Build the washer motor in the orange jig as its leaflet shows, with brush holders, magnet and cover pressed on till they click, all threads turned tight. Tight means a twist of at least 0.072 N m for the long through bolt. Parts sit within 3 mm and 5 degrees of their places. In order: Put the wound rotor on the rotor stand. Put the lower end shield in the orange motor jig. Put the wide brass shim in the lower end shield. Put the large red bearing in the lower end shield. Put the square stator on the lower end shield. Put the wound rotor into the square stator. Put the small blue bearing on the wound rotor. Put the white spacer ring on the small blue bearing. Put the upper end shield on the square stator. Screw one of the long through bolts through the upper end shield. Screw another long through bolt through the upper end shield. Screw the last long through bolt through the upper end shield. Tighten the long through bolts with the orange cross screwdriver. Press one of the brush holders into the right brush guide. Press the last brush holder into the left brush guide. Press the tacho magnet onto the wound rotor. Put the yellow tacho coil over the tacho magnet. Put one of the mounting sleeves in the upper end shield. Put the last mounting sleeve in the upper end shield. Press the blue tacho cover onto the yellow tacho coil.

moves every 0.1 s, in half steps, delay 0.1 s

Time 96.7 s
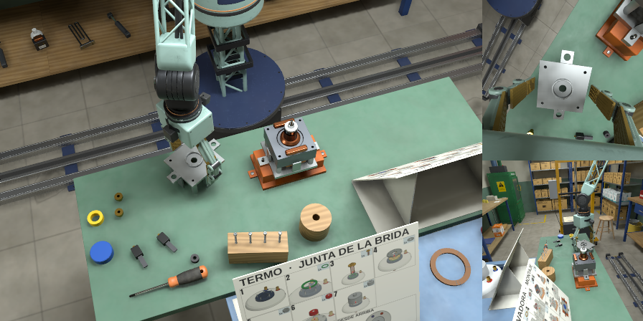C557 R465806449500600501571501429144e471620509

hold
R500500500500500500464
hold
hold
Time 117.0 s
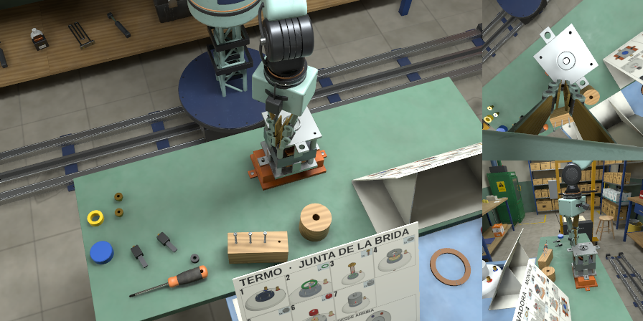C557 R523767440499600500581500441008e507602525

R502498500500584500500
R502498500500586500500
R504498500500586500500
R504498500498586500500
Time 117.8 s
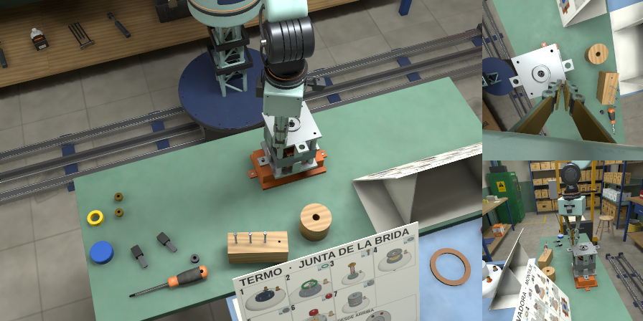C557 R523767441499600501480501402008e507602525

R504498498500584500500
R504498498500584498500
R504498498498586498500
R504498498498580500500
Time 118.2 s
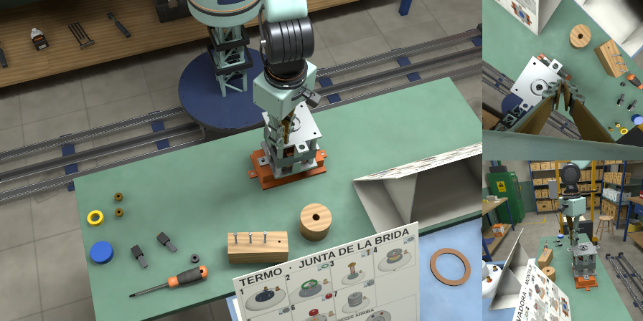C557 R523767441500600501428501431008e507602525

R504498498500550500500
R504498498500520498500
hold
hold
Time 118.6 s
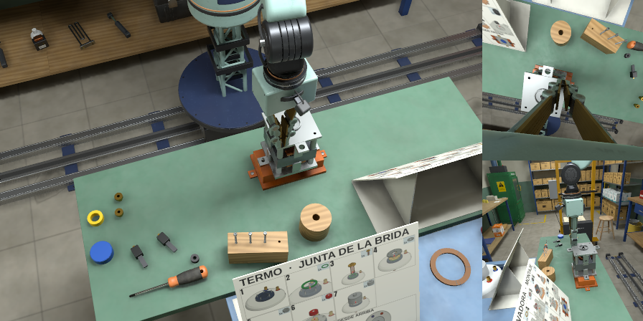C557 R523767441500600501407500463008e507602525

R500500500500500500500
hold
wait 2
R502500500500500500510
R500500500500500500507
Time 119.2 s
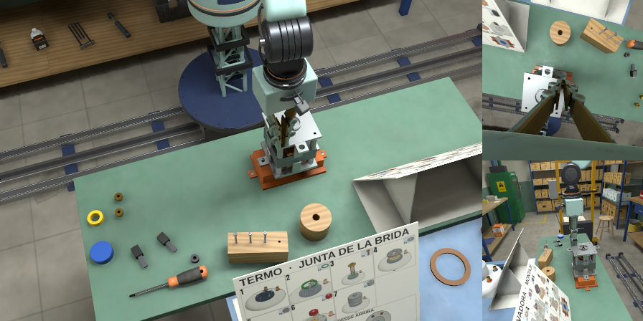C557 R523767441500600501407500464008e507602525

hold
hold
hold
hold
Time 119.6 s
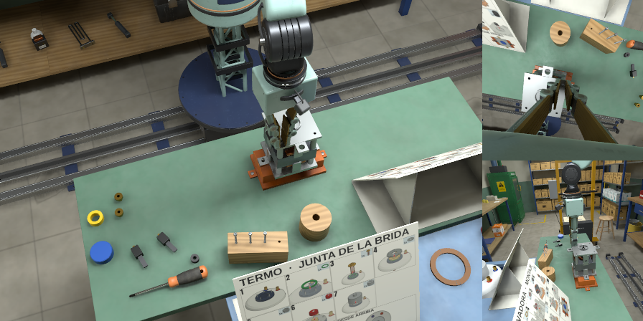C557 R523767441500600500407500464015e507602525

hold
R502500500500498500500
R502500500500496500500
R502500498500470500500
R500500498500438500500
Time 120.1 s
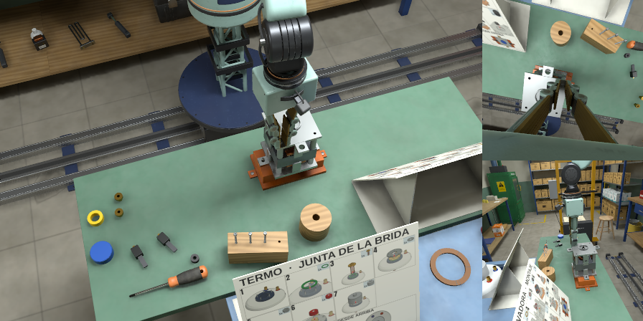C557 R524767441500600501407500462015e507602525

R500500500500418500500
R500500502500414500500
R500500500500414500500
R500500500500414500500
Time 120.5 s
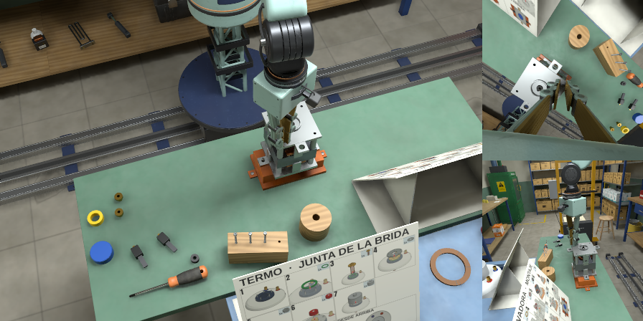C557 R524767441500600500438500422015e507602525

R500500500500414500500
R500500500500414500500
R500500500500414500500
R500500500500414500500
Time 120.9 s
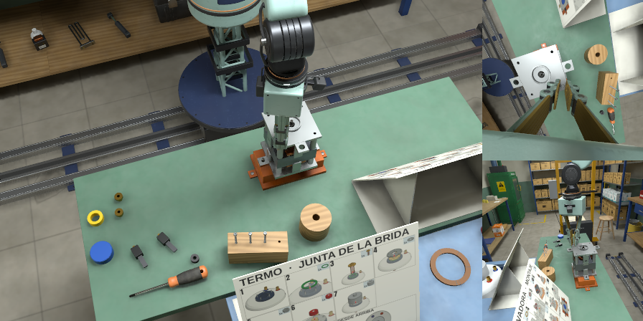C557 R524767441499600500503500400015e507602525

R500500500500414500500
R500500500500414500500
R500500500500414500500
R500500500500414500500
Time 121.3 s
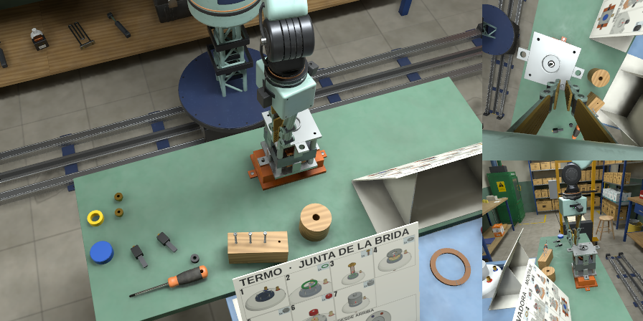C557 R524767441500600500554500416015e507602525

R500500500500414500500
R500500500500414500500
R500500500500414500500
R500500500500414500500
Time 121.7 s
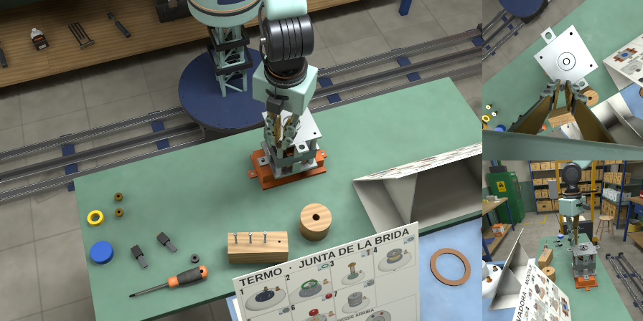C557 R524767441500600500593500464015e507602526

R500500500500414500500
R500500500500414500500
R500500500500414500500
R500500500500414500500
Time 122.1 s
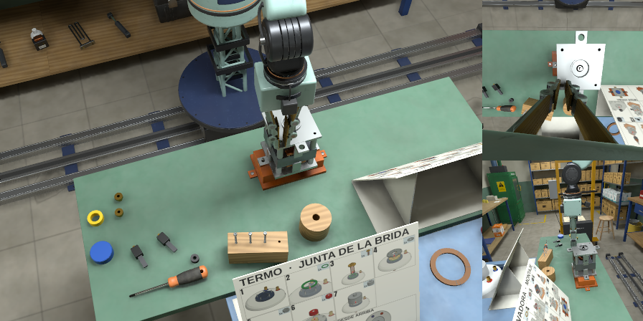C557 R524767441500600500597500525015e507602526

R500500500500414500500
R500500500500414500500
R500500500500414500500
R500500500500414500500
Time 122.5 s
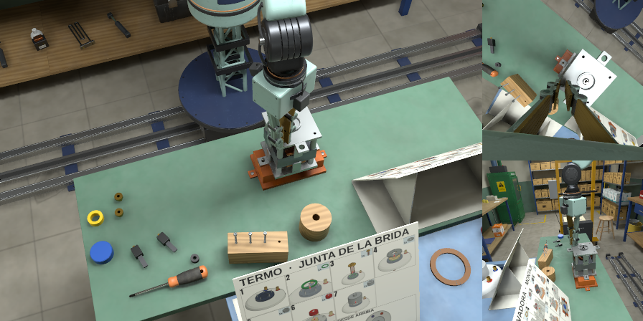C557 R524767441501600500558500581015e507602525

R500500500500414500500
R500500500500414500500
R500500500500414500500
R500500500500414500500
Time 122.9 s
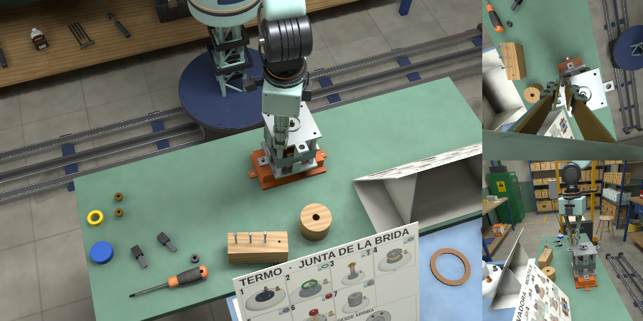C557 R524767441501600500500500600015e507602525

R500500500500414500500
R500500500498414500500
R500500500498414500500
R500500500500414500500
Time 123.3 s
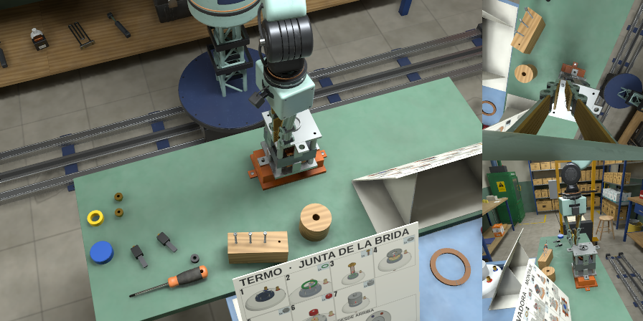C557 R524767441500600500448500585015e507602525

R500500498500414500500
R500502498500414500500
R500500500500414500500
R500502500500426500500
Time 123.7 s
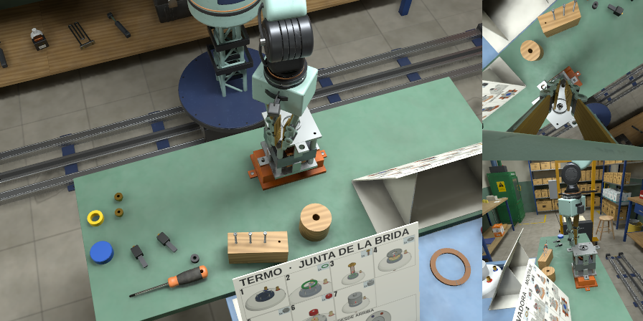C557 R524767440500600500408500539015e507602525

R500500500500458500500
hold
R500500500
hold
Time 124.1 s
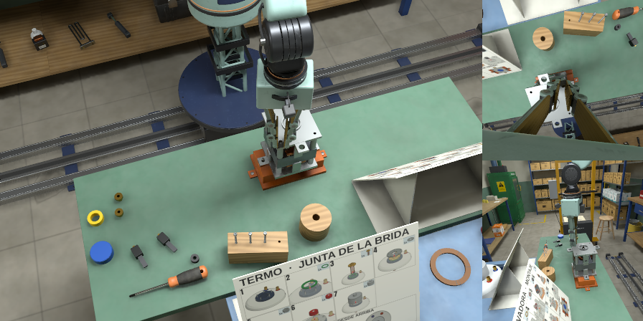C557 R524767440500600500400500505015e507602525

R500500500500502500485
hold
hold
hold
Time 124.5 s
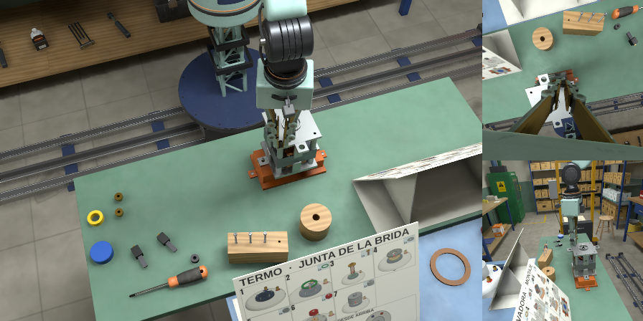C557 R523767441500600500400500506009e507602525

hold
hold
R502500500500512500500
R502500500500544500500
R502500500500572500500
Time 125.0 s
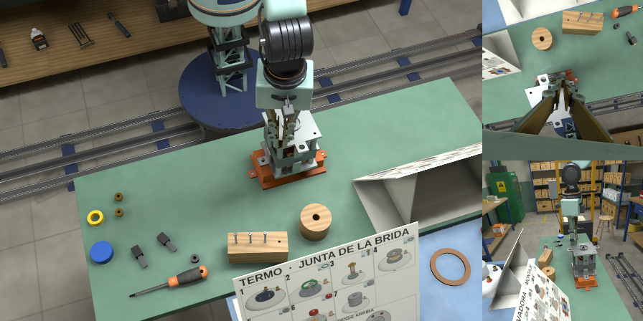C557 R523767441500600500400500509008e507602525

R502500500500586500500
R502500500500588500500
R502500500500588500500
R502500500500588500500
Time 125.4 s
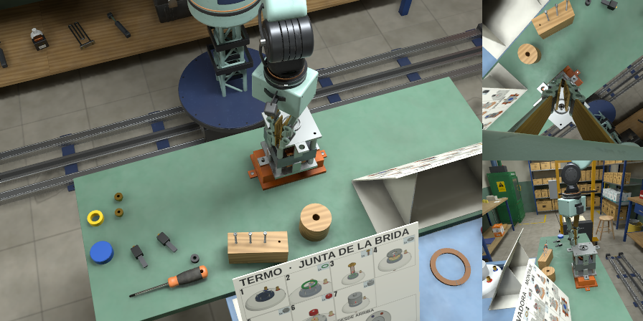C557 R523767441500600500425500567008e507602525

R502500500500588500500
R502500500500588500500
R502500500500588500500
R502500500500588500500
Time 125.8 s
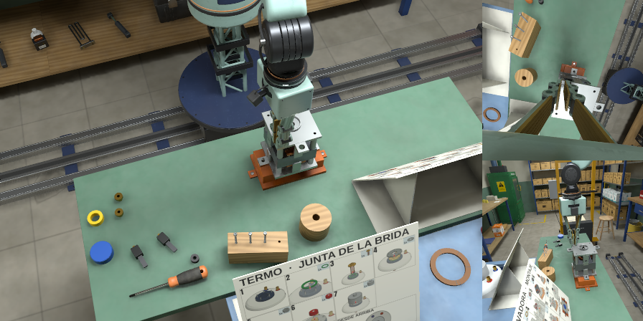C557 R523767441500600500471500596008e507602525

R502500500498586500500
R502500500498586500500
R502500500500588498500
R502500500502588498500
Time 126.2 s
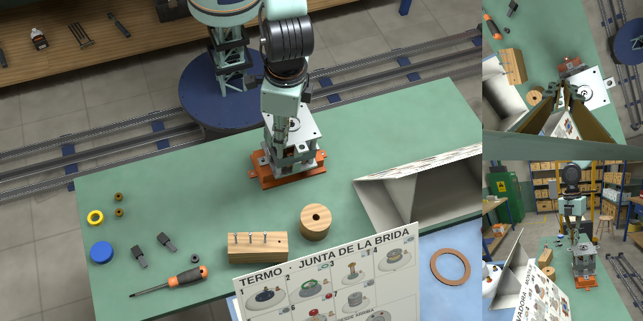C557 R523767441499600499532501595008e507602525

R502500500500588498500
R502500500500588500500
R502498500500588500500
R502498500500586500500
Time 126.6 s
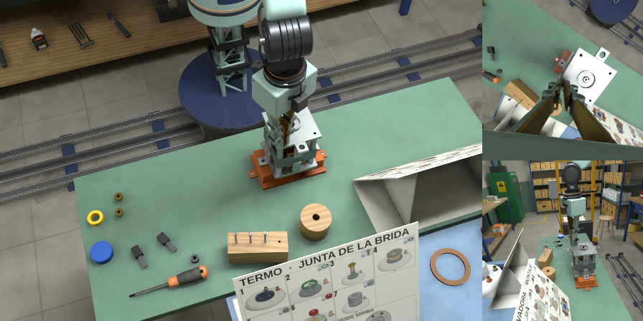C557 R523767441500600500581500558008e507602525

R502498500500586500500
R502498500500588498500
R502498500500588498500
R502498500498588500500
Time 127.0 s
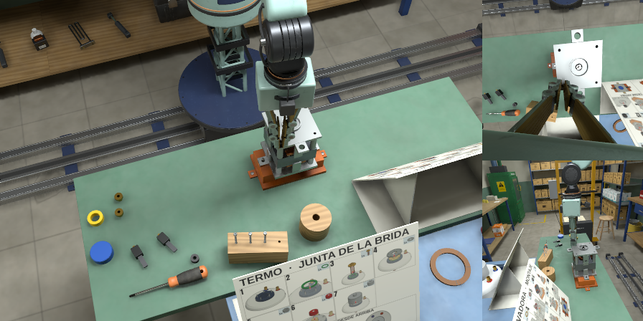C557 R523767441500600500600500500008e507602525

R502498500500586500500
R502498500500588500500
R502498500498588500500
R502498500498588500500
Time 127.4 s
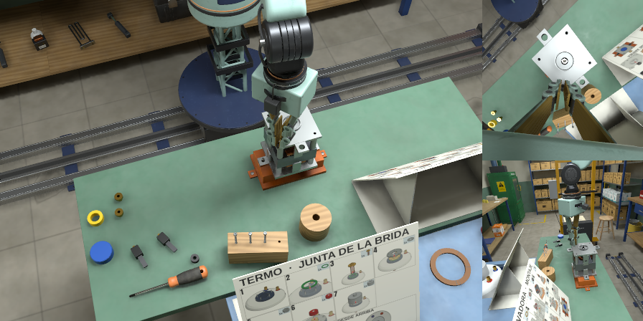C557 R523767441500600500581500442008e507602525

R502498500500588498500
R502498500500588500500
R502498500500586500500
R502498500500586500500
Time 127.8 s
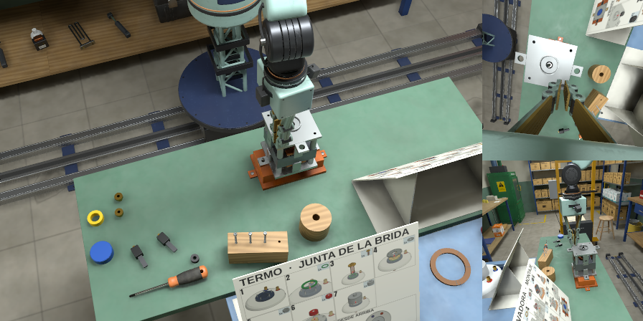C557 R523767441499600500531500405008e507602525

R502498500500586500500
R502498500500586500500
R502498500500586498500
R502498500498586500500
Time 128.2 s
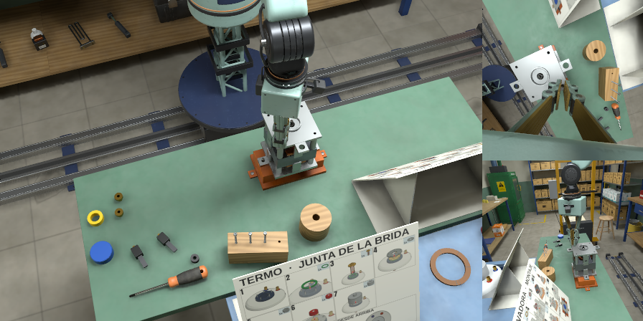C557 R523767441499600500463500407008e507602525

R502498500500586500500
R502498500500586500500
R502498500500584500500
R502498500498560500500
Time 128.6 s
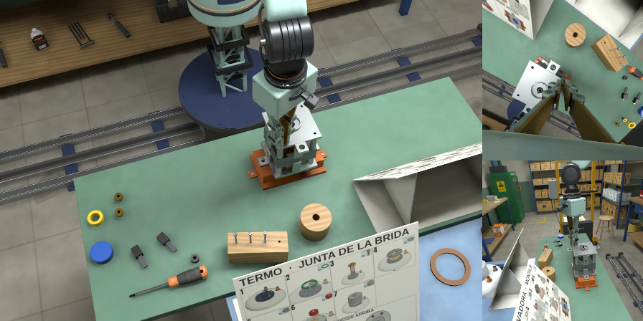C557 R523767441500600501420500440008e507602525

R502498500500526500500
hold
hold
R500500500500500500500
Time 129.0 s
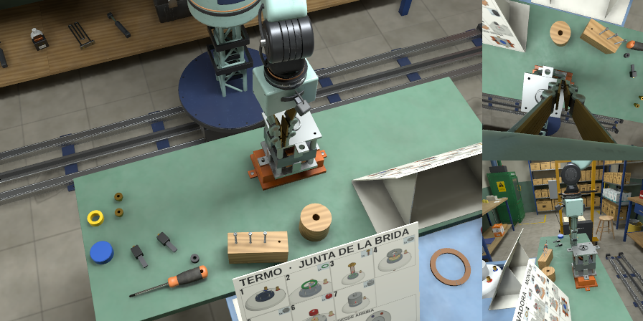C557 R523767441500600501407500463008e507602525

hold
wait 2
R500500500500500500500
hold
hold
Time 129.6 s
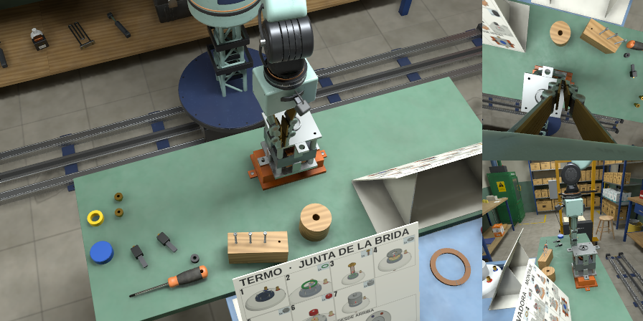C557 R523767441500600500407500463008e507602525

hold
hold
R500500500500500500510
R500500500500500500507
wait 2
R500500500500484500500
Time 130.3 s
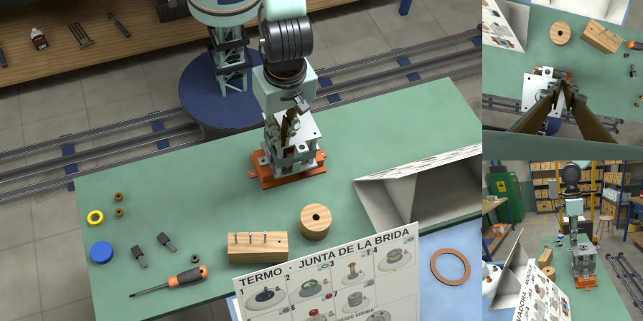C557 R523767441500600500407500463014e507602525

R500500500500456500500
R500500500500432500500
R502500500500420500500
R500500500500416500500
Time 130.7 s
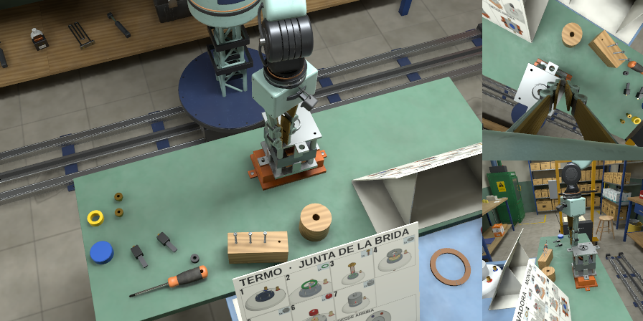C557 R524767441500600500430500429015e507602525

R500500500500416500500
R500500500500414500500
R500500500500414500500
R500500500500414500500
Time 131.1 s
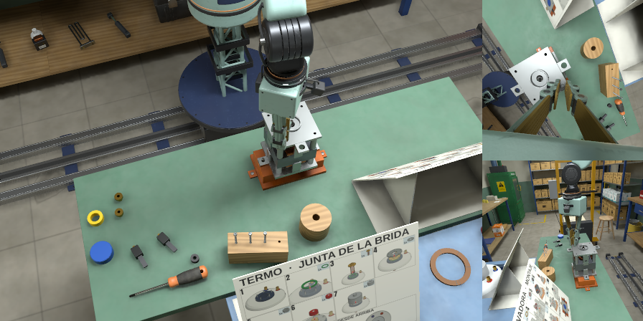C557 R524767441500600500484500401015e507602525

R500500500500414500500
R500500500500414500500
R500500500500414500500
R500500500500414500500
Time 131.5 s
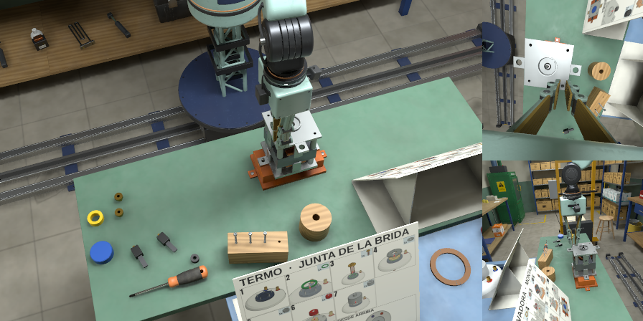C557 R524767441500600500538500407015e507602525

R500500500500414500500
R500500500500414500500
R500500500500414500500
R500500500500414500500
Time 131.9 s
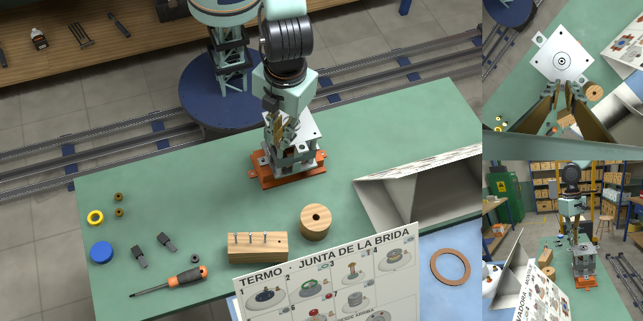C557 R524767441500600500589500454015e507602525

R500500500500414500500
R500500500500414500500
R500500500500414500500
R500500500500414500500
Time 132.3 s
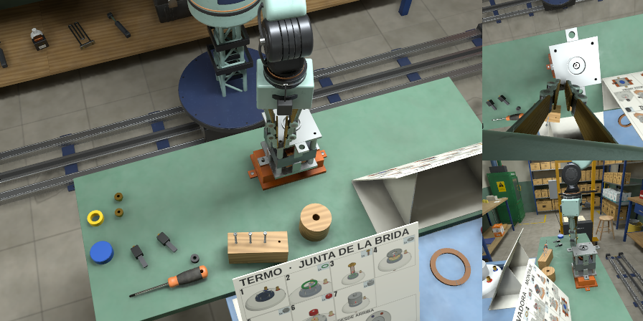C557 R524767441500600500600500506015e507602525

R500500500500414500500
R500500500500414500500
R500500500500414500500
R500500500500414500500
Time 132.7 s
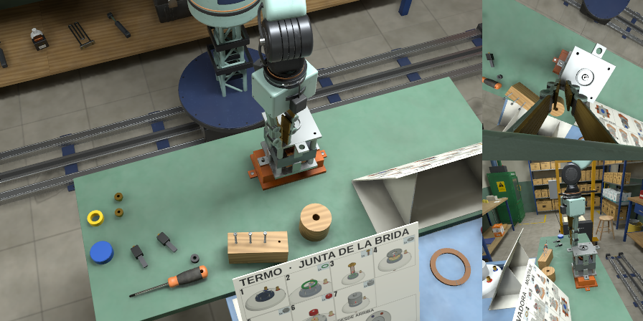C557 R524767441500600500577500563015e507602525

R500500500500414500500
R500500500500414500500
R500500500500414500500
R500500500500414500500
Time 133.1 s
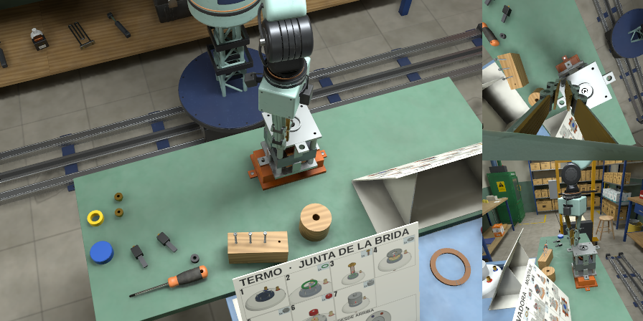C557 R524767441500600500526500596015e507602525

R500500500500414500500
R500500500500414500500
R500500500500414500500
R500500500500414500500
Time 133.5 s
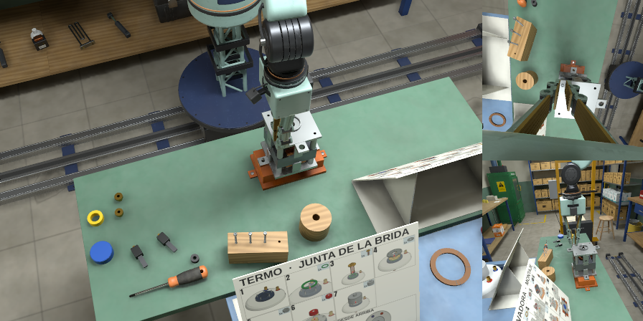C557 R524767441500600500465500594015e507602525

R500500500500414500500
R500500500500414500500
R500500500500414498500
R500500500500414498500
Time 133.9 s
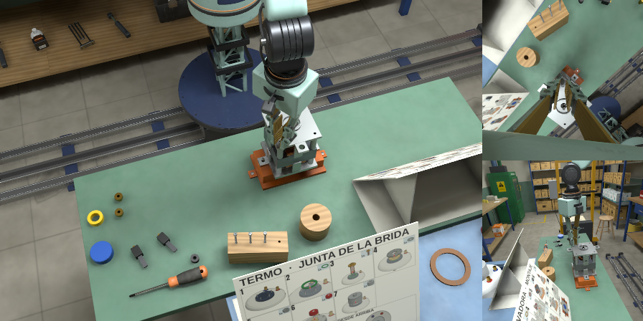C557 R524767441500600500417500556015e507602525

R498500500500414500500
R500500500500436500500
R500500500500468500500
hold
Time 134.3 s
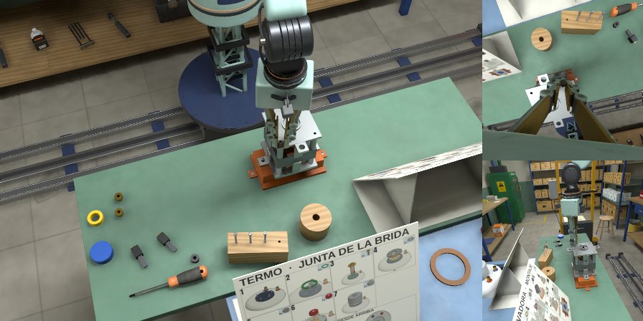C557 R524767441500600500400500507015e507602525

R500500500
R500500498500502500485
hold
R500500500
